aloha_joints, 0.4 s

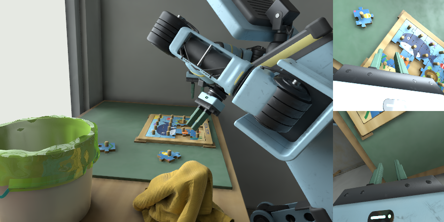R joints 144 44 -99 96 101 -91 123, 559 -237 100, 0 -1 -100, 94 33 0, 33. L joints 154 6 -108 126 96 -99 -12, 394 91 70, 36 49 -79, 81 -58 1, 33. Torso joints 231. Base. Camera -9 836 348, 55 -79 -26, -81 -58 4
[2.694, 0.099, -1.893, 2.197, 1.671, -1.731, -0.202, 0.30, 2.507, 0.759, -1.723, 1.684, 1.770, -1.595, 2.148, 0.30, 0.231, 0.000, 0.000, 0.000]

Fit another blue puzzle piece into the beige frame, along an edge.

[2.675, 0.357, -2.022, 1.932, 1.794, -1.738, -0.143, 0.30, 2.508, 0.759, -1.723, 1.684, 1.771, -1.596, 2.148, 0.30, 0.230, 0.000, 0.000, 0.000]
